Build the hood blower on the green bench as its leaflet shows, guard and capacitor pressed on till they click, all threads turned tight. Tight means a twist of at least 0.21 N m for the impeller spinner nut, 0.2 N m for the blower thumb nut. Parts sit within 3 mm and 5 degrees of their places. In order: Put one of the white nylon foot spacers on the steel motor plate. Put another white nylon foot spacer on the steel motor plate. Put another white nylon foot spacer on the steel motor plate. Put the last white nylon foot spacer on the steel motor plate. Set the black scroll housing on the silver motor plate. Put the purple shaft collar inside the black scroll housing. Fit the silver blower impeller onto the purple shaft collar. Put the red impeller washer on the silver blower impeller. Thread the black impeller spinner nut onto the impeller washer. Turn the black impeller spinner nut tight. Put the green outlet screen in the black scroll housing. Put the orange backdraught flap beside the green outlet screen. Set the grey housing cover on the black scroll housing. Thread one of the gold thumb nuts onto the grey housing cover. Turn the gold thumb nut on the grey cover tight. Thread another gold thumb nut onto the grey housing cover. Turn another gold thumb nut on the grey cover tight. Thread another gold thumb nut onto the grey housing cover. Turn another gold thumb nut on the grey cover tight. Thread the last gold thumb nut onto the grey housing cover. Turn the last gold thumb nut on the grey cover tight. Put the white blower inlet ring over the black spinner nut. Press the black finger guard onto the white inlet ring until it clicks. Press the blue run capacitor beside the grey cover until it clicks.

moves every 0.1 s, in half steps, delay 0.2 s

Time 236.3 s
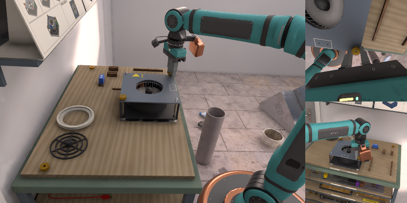C534 R530609470500600500468500595023

R500498496499588498500
R501498497497544499511
hold
hold
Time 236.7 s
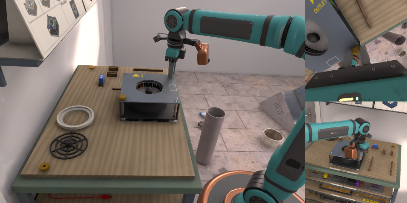C534 R530609470500600500533500594025

R503498498500500500500
hold
hold
hold
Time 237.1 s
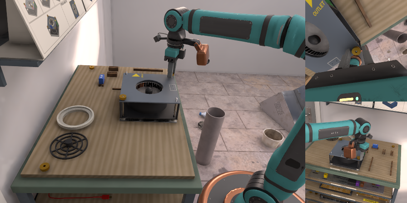C534 R530609470500600499535501594034

R501498497500456500500
R501498497500410500500
R502498499500376500500
R502496499498370501500
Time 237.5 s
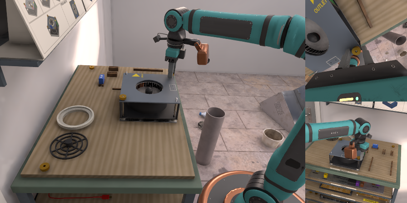C534 R530609469500600499523501597034

R502496499498370501500
R502498499499368503500
R502498499501368502500
R503498498501368502500
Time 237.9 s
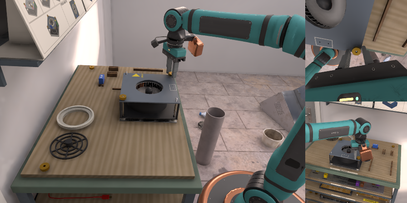C534 R530609470501600499447502585034

R502496496501370502500
R502498496499370503500
R502498499499368503500
R502498499499368503500
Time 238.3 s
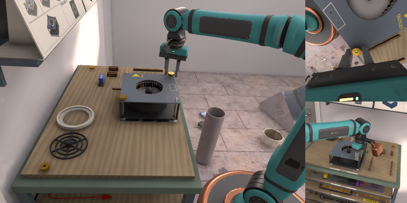C534 R530609470501600499402501520034

R502498499501368502500
R502496499500370500500
R502496499500370500500
R502498499498368501500
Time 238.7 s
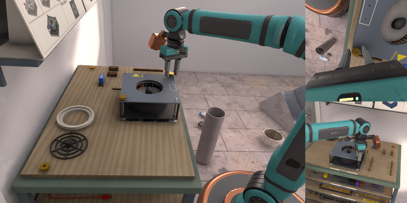C534 R530609470500600499418500442034

R503498498498368501500
R503498498498368501500
R502498499498370501500
R502498499498370501500
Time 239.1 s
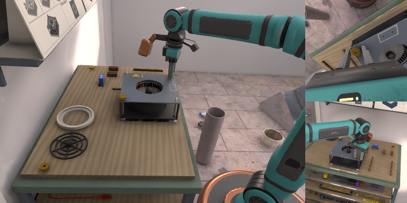C534 R530609470501600500485500401034

R502498499498370501500
R501496497498368501500
R501496497498368501500
R502498499498368501500
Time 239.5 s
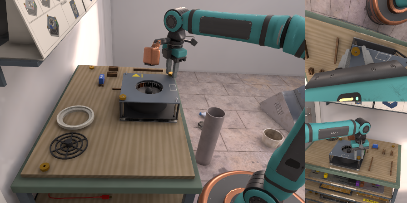C534 R530609470501600499569499427034

R502498499498368501500
R502498499498370501500
R502498499500370500500
R502498499500376500500
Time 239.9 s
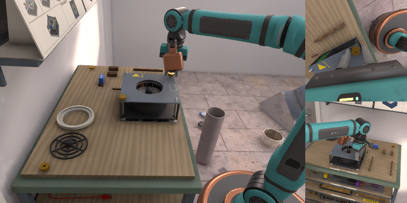C534 R530609470500600499599500490034

R503498498500412500500
hold
hold
R501496497500500500485
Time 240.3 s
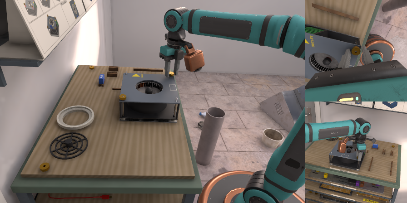C534 R530609470501600499585500553034

hold
hold
hold
hold
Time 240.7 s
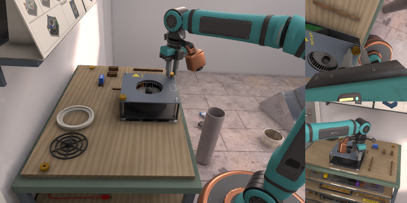C534 R530609470501600499584500555024

R502498499501500502493
R502498499501500502504
hold
hold
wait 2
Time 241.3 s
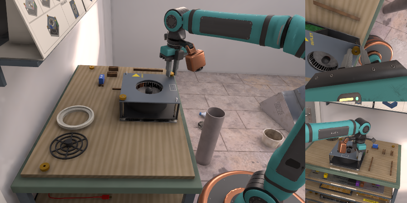C534 R530609470500600499584500555024

R502498499500544500500
R502498499500590500500
R502498499500622500500
R502498499500630500500
R503498498502630499500
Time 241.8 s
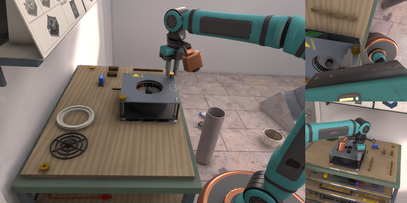C534 R530609470500600499594500534024

R503498498502632499500
R503498498501632497504
R503498498499632498500
R503498498499630498500
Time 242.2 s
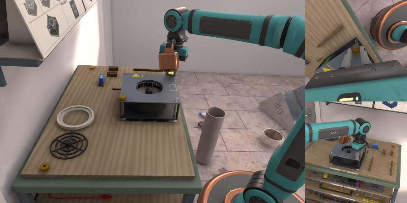C534 R530609470500600499590500457023

R505498497501630497500
R505498497501632497500
R505498497501632497500
R505498497501632497500
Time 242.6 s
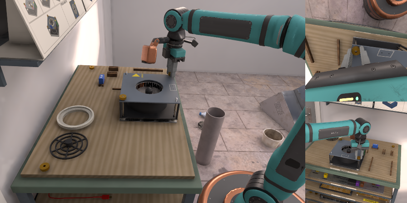C534 R530609470500600499531499405023

R505498497501632497500
R505498497501632497500
R506498494501630497500
R506498494501630497500
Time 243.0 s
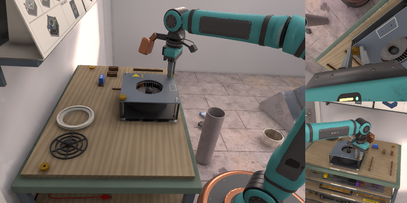C534 R530609470500600499452499412023

R504498495501632497500
R504498495501632497500
R504498495501632497500
R504498495501630497500
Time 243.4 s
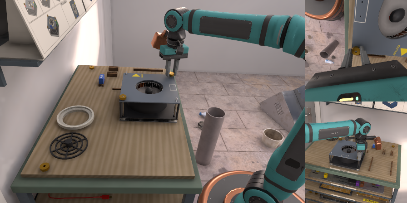C534 R530609470500600499404499473023

R503498493499630498500
R503498493499632498500
R503498493499632498500
R501498494499632498500
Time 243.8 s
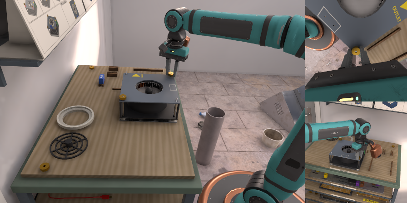C534 R530609470500600500414500551023

R501498494499630498500
R501498494499630498500
R501498494499624498500
R502498496497586499500
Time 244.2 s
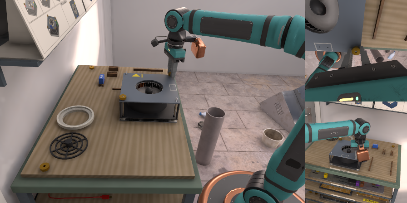C534 R530609470500600500478500598023

R501498497497544499511
hold
R501498497
hold
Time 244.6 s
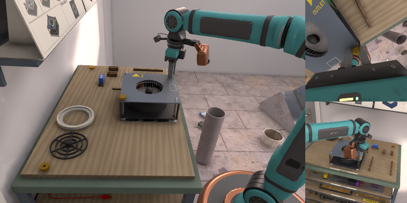C534 R530609470500600500535500594033

hold
hold
R502498499500456500500
R502498499500410500500
R502498499500376500500
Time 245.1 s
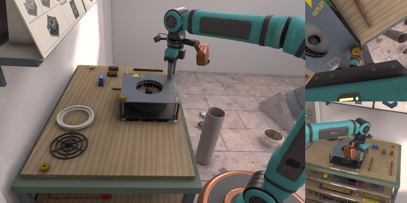C534 R530610469500600499535501594034

R503498498499370503500
R503496498499368503500
R503496498499368503500
R501496497501368502500
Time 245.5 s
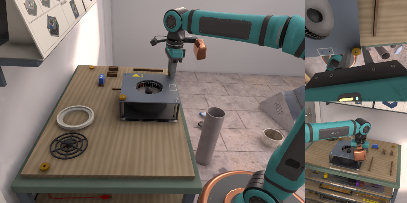C534 R530610470501600499474501597034

R501498497501370502500
R501498497501370502500
R503498498501368502500
R503498498501368502500
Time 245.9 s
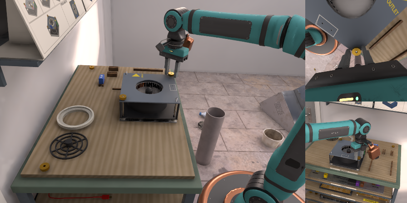C534 R530609470500600499412501548034

R503498498498368501500
R502498499498370501500
R502498499498370501500
R502496499499368503500
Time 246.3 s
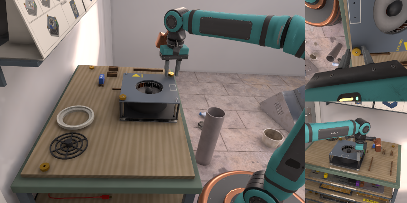C534 R530610469501600499405500469034

R502496499499368503500
R502498499499368503500
R502498499498370501500
R502498499500370500500
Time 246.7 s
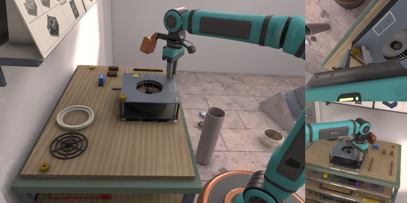C534 R530609470501600499456500410034

R502498499500370500500
R502498499498368501500
R503498498498368501500
R502496499498368501500
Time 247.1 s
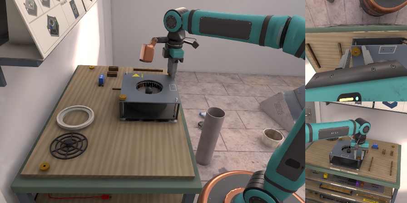C534 R530610470501600500534499406034

R501496497498368501500
R501498497498368501500
R502498499498370501500
R503498498500370500500
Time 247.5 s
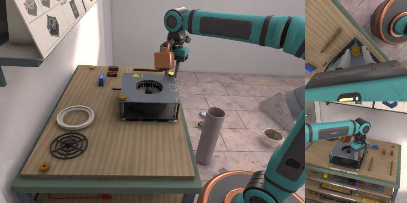C534 R530609470500600499595499470034

R502496499500376500500
R501498497500414500500
R502498499500456500500
hold
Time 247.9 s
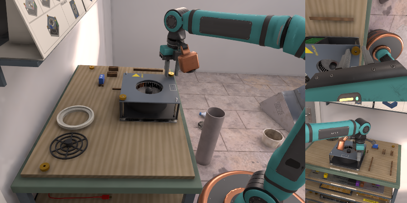C534 R530609470501600499593500538034

R503498498500498500485
hold
hold
hold
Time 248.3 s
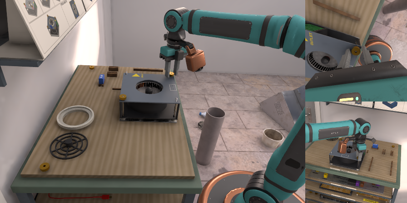C534 R530610470501600499583500555034

hold
R502496499500500500493
R502496499500500500504
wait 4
R502498499500546500500
R502498499502590499500
R502498499502624499500
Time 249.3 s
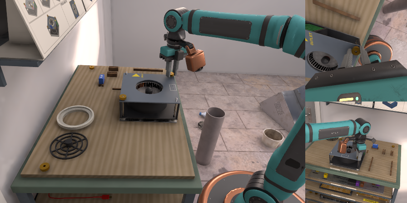C534 R530610470501600499584500554024

R502498499502630499500
R503498498500630500500
R503498498502626499500
R503498498502602499504
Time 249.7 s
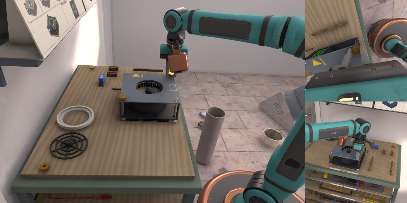C534 R530610470501600499599499485023

R503498498502574499500
R503498498502552499500
R503498498502544499500
R503498498500542500500
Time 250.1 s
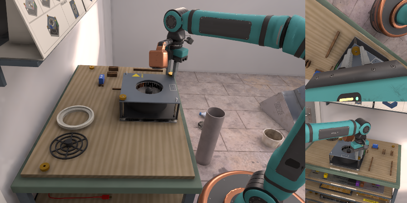C534 R530610470500600499574499432023

R505498497500548500500
R505498497502574499500
R505498497502602499500
R505498497502622499500
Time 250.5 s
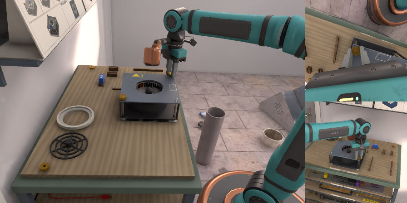C534 R530610470500600499552499414023

R505498497501624497500
R505498497501602497500
R505498497501574497500
R505498497500552500500
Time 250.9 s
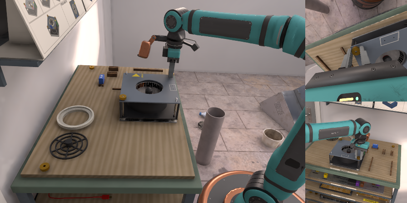C534 R530610470500600499483499401023

R505498497500544500500
R505498497499542498500
R504498495499548498500
R504498495501574497500
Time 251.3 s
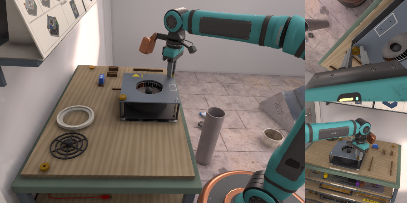C534 R530610470500600499451499413023

R504498495501602497500
R504498495501622497500
R504498495501624497500
R504498495501600497500
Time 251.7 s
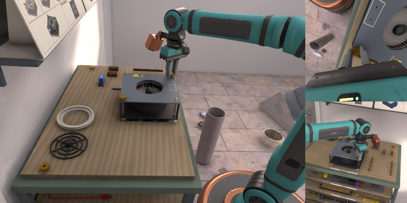C534 R530610470500600499416500446023

R504498495499572498500
R504498495499552498500
R504498495499546498500
R503498493499544498500
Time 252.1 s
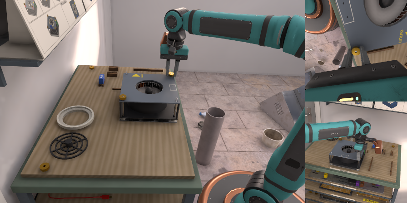C534 R530610470500600500400500502023

R503498493499548498500
R503498493499572498500
R503498493499602498500
R503498493499622498500
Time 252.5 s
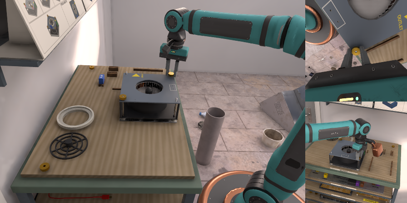C534 R530610470500600500405500531023

R501498494499630498500
R501498494499630498500
R501498494498630497500
R501498494499630498500
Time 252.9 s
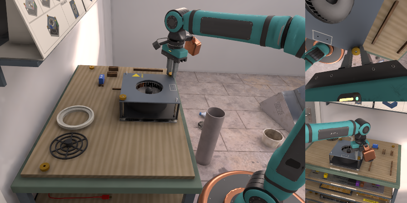C534 R530610470499600500450500587023

R502498496499624498500
R501498497499588498500
R501498497497544499511
hold
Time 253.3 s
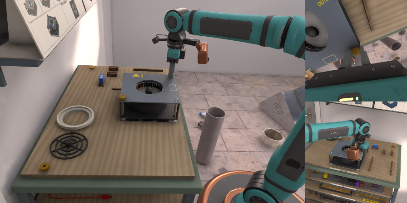C534 R530610470500600500525500597023

hold
hold
hold
hold
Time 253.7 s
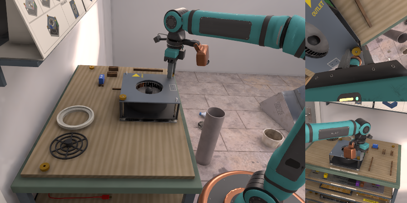C534 R530610470500600499535501594034

R503498498500456500500
R503498498501412502500
R501498497501378502500
R501496497501370502500
R501498497500370500500
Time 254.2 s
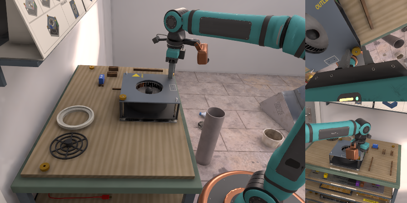C534 R530610470501600499514501599034

R502498499500370500500
R503498498500370500500
R503496498499370503500
R503496498499370503500
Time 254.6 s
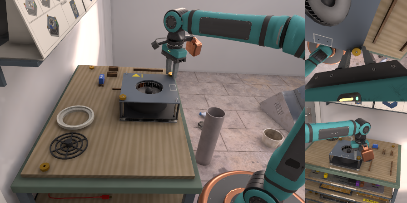C534 R530610470501600499439501579034

R502498499499370503500
R502498499501370502500
R502498499501370502500
R502496499499370503500
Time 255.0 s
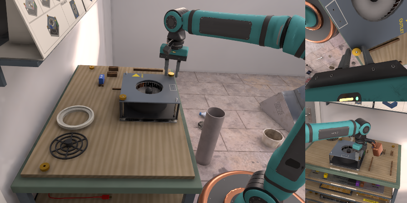C534 R530610470501600499401501511034

R502498499498370501500
R502498499498370501500
R502498496500370500500
R502496496499370503500
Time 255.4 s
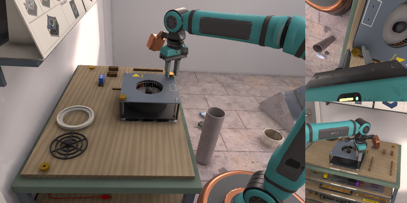C534 R530610470501600499423500437034

R503496498499370503500
R502498499498370501500
R502498499498370501500
R502498499498370501500
